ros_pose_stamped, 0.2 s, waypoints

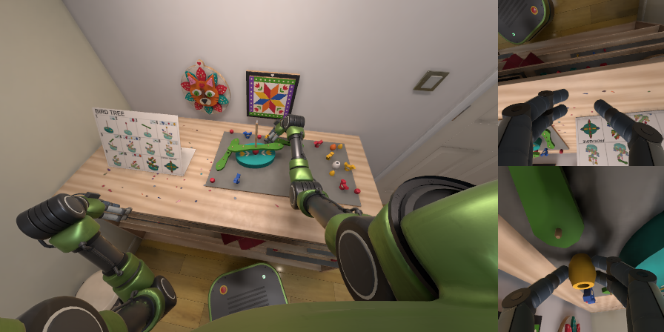R 770 -316 38, 29 46 -84, -82 57 3, 28, tips 0 -23 145, 12 22 147, -12 22 147. L 447 361 154, 27 -22 -94, 64 77 0, 34, tips 0 26 146, 12 -25 146, -12 -25 146. Base. Camera 106 -19 718, 58 -16 -80, -26 -97 0
right_pose: {position: {x: 0.7697, y: -0.3163, z: 0.0383}, orientation: {x: -0.440, y: 0.852, z: 0.143, w: 0.245}}
right_gripper: {position: 0.0282}
right_thumb: {thumb_x: 0.0000, thumb_y: -0.0231, thumb_z: 0.1451}
right_index: {index_x: 0.0115, index_y: 0.0220, index_z: 0.1465}
right_middle: {middle_x: -0.0115, middle_y: 0.0224, middle_z: 0.1469}
left_pose: {position: {x: 0.4468, y: 0.3611, z: 0.1538}, orientation: {x: 0.337, y: 0.925, z: -0.059, w: 0.165}}
left_gripper: {position: 0.0342}
left_thumb: {thumb_x: 0.0000, thumb_y: 0.0263, thumb_z: 0.1456}
left_index: {index_x: 0.0115, index_y: -0.0248, index_z: 0.1464}
left_middle: {middle_x: -0.0115, middle_y: -0.0253, middle_z: 0.1465}
base: {forward: 0.0000, left: 0.0000, turn_left: 0.000}

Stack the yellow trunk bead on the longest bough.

right_pose: {position: {x: 0.7682, y: -0.3147, z: 0.0753}, orientation: {x: -0.440, y: 0.852, z: 0.143, w: 0.246}}
right_gripper: {position: 0.0133}
right_thumb: {thumb_x: 0.0000, thumb_y: -0.0161, thumb_z: 0.1430}
right_index: {index_x: 0.0115, index_y: 0.0163, index_z: 0.1448}
right_middle: {middle_x: -0.0115, middle_y: 0.0157, middle_z: 0.1452}
left_pose: {position: {x: 0.4468, y: 0.3611, z: 0.1537}, orientation: {x: 0.337, y: 0.925, z: -0.060, w: 0.165}}
left_gripper: {position: 0.0348}
left_thumb: {thumb_x: 0.0000, thumb_y: 0.0266, thumb_z: 0.1457}
left_index: {index_x: 0.0115, index_y: -0.0251, index_z: 0.1465}
left_middle: {middle_x: -0.0115, middle_y: -0.0257, middle_z: 0.1466}
base: {forward: 0.0000, left: 0.0001, turn_left: 0.001}
